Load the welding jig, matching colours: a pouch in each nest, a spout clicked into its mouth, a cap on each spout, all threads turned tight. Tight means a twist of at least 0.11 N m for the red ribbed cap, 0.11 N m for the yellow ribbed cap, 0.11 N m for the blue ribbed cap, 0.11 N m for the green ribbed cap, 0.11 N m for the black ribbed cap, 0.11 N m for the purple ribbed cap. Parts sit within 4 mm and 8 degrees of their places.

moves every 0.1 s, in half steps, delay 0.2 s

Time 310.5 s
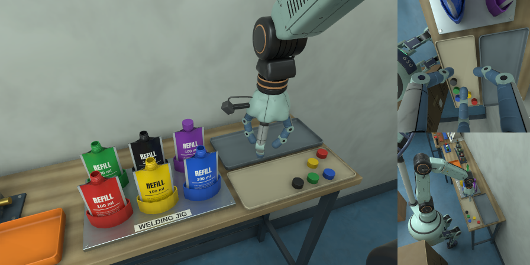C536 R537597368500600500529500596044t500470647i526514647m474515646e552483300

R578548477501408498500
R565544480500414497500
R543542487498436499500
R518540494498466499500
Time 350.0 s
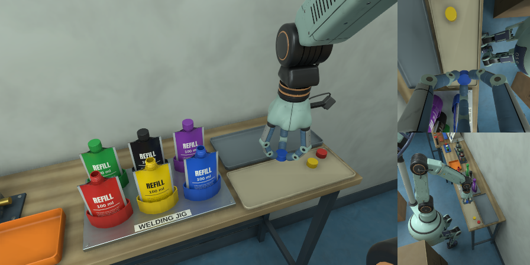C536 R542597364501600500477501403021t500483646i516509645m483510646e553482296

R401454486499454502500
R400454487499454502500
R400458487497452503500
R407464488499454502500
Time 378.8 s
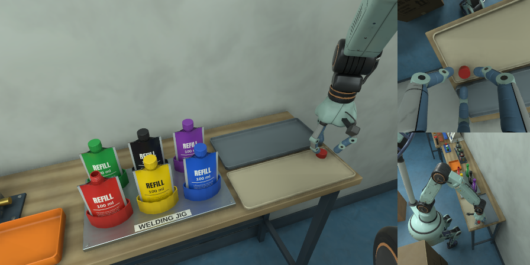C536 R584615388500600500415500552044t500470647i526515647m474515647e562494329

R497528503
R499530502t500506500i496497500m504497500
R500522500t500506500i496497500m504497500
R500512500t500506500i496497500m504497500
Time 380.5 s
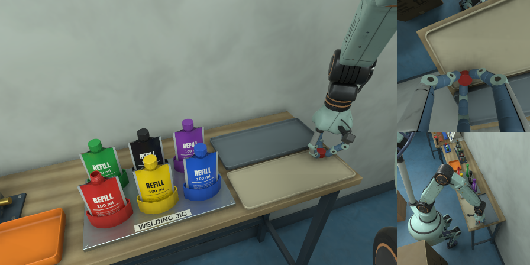C536 R583621389500600500415500552021t500485645i518510646m483509646e563496332

R440456480500470500500
R419456475498454499500
R407452470499442502500i473487483m525487484
R404454467499436502500
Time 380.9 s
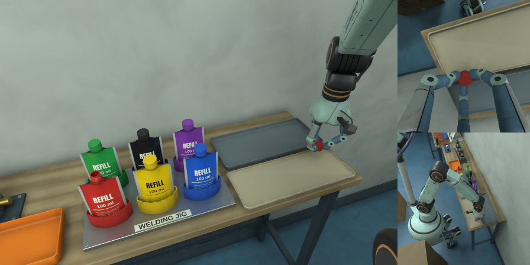C536 R579613387500600501411500545021t500485645i518509646m483509645e559491324

R404454467499434502500
R404454467499436502500
R403454469499436502500
R403454469499436502500
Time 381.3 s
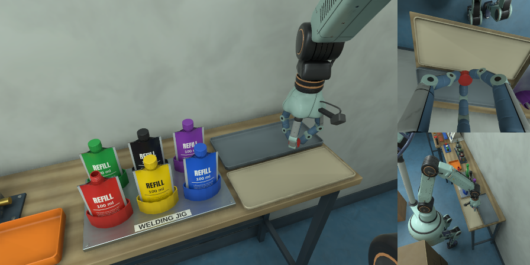C536 R556601380501600500400501497021t500485645i518510646m483509645e553486311

R404456470499436502500
R403454469499436502500
R401454467500436503500
R404456467500436503500
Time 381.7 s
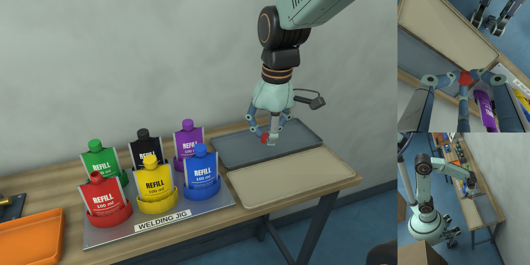C536 R536592373501600500413501451021t500485645i518510646m483509645e552483301

R401456467499434502500
R398460468499434502500
R397468466499434502500t500517491i473487482m526488484
R397480466499436502500
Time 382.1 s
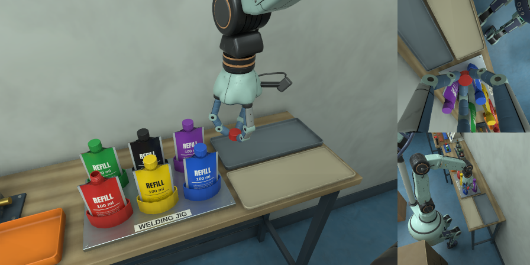C536 R515582365501600501446501416021t500485645i518510646m483509645e553483297

R395490465499436502500
R393498465499436502500
R394502464499438502500
R393502465499436502500
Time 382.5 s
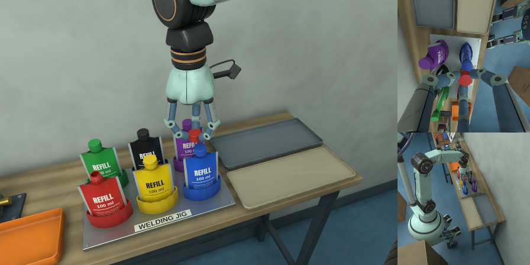C536 R495577359501600501486501401021t500485645i518510646m483509645e549484300

R393502465499436502500
R393504465499436502500
R394506464499436502500
R400506466499434502500
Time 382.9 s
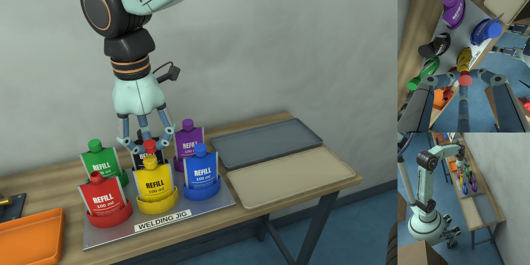C536 R469576350501600501539500408021t500485645i518510646m483509645e538488305

R413506472499438502500m526489484
R442514481499456502500
R471522491499476502500
R491514498500490503500
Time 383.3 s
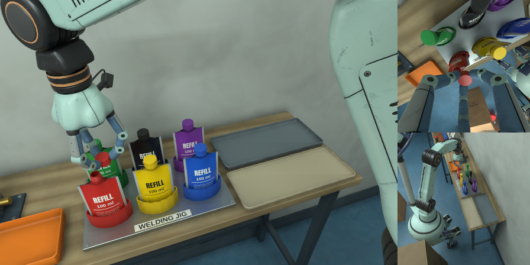C536 R448577343501600500577500436021t500485645i518510646m483509645e524494308

hold
hold
hold
Ri472488483m527489484
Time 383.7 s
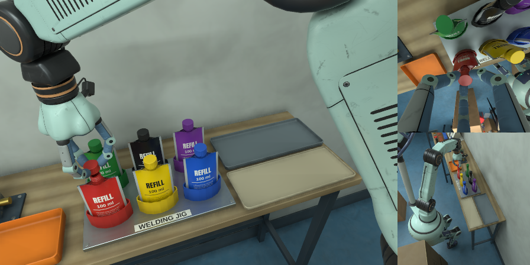C536 R444580342500600500584500446021t500485645i518510646m483509645e521496308

hold
hold
R501508498500498500500
R501514498500496500500
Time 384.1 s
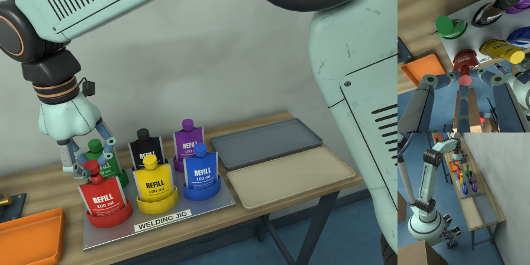C536 R444580342500600500584500445021t500485645i518510646m483509646e521496308

R500516500500496500500
R500516500
R500516500
R500514500500504500500
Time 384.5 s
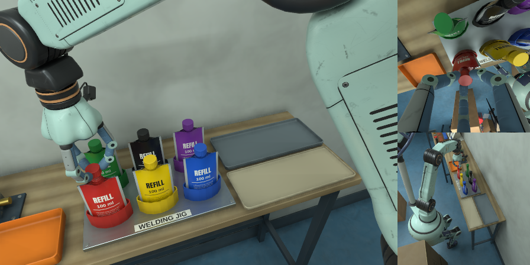C536 R445583342500600500585500447021t500485645i517510646m483509646e521496308

R500508500500520500500
R500502500500540500500
R500502500500572500500
R500502500500598500500
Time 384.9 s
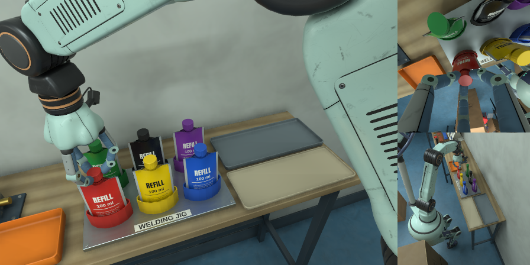C536 R445585342500600500579500439021t500485645i518510646m483509646e520496309

R500502500500610500500t500516492i472488482m527490483
R500502500500610500500
R498502499500610500500
R498502499500610500500
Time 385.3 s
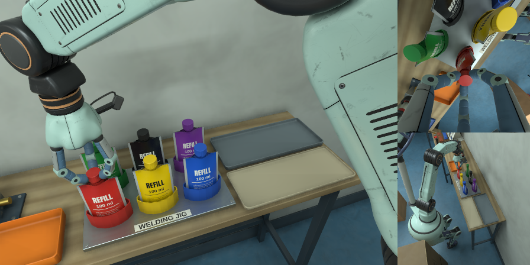C536 R445585342500600500530500405021t500485645i518510646m483510646e520497309

R500502500500612500500
R500504500500612500500
R498504499500610500500
R498502499500610500500
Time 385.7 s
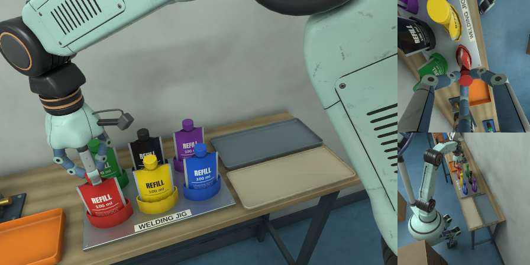C536 R445585342500600500441500419021t500485645i518510646m484511645e520496309

R497504500500610500500t500515493i470490482m526488483
R499504502500610500500
R500504500500610500500
R498504499500610500500
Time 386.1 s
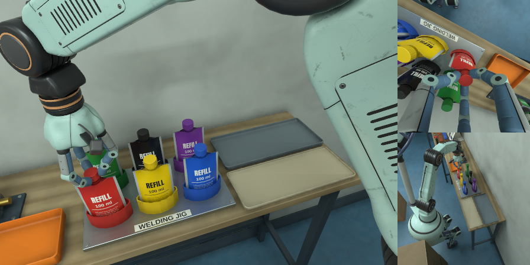C536 R445585342500600500401500488020t500485645i519510646m484511645e520497309

R497504500500612500500
R497504500500612500500
R500504500500612500500
R500504500500610500500
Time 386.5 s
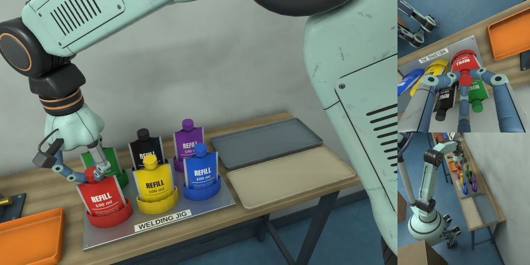C536 R445585342500600500418500557020t500485646i518510646m484511645e520497309

R499502502500610500500
R497502500502610501500t500514493i470490481m526487483
R500502500502610501500
R500502500500610500500
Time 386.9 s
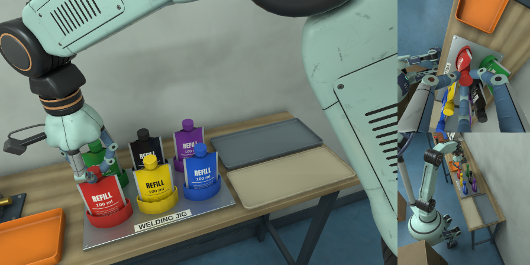C536 R445585342500600500486500599020t500486645i518510646m484511645e520497309

R500502500500610500500
R500502500500610500500
R500502500500610500500
R499502502500612500500
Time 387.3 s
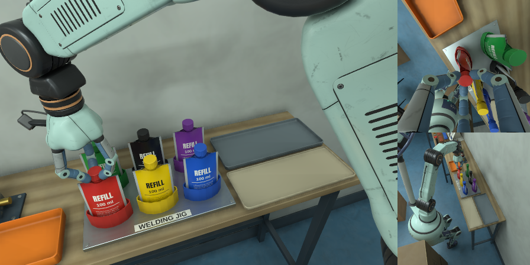C536 R445586341500600500570500571020t500486645i517511646m483510645e520497309

R500502500501610498500
R500502500501604498500
R500502500500566500500
Rt500513494m528489483
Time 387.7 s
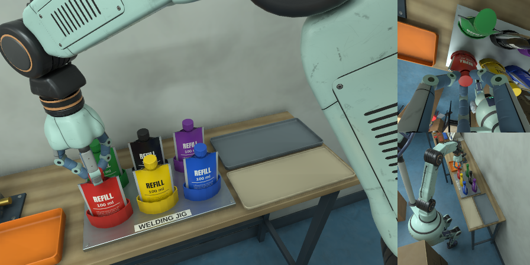C536 R445586342500600500600500497020t500485646i517511646m483509645e520497309

hold
hold
R500500500t500507497i484494493m515494493
R500498500t500501500i499500500m501500500
R500498500500496500500t500498500i502501500m498501500
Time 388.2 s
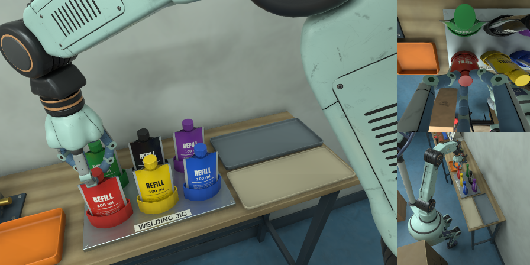C536 R444586342500600500597500478021t500485646i517511646m483510645e520497309

R500500500500486500500t500496500i503502500m497502500
R500502500500468500500t500490500i505503500m494503500
R500500500500450500500t500490500i506503500m494504500
R500500500500424500500i502501500m497502500
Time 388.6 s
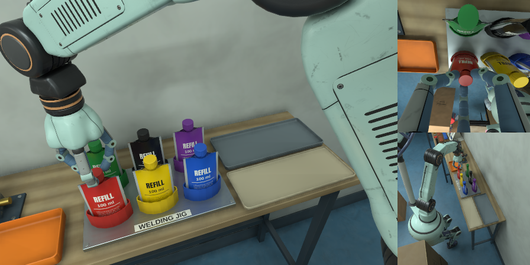C536 R445586342500600500599500485028t500482646i521512646m480511646e520497309

R500500500502402501500t500498500
R500500500500392500500i499499500
R500500500500396500500
R500500500500434500500
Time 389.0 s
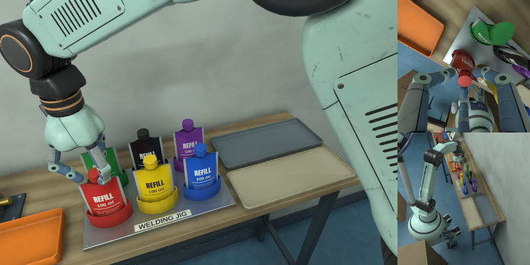C536 R445586342500600500589500545039t500473646i524514646m476514646e520497309

R500500500500476500500
hold
R500500500
Rt500504500i496498500m503498500
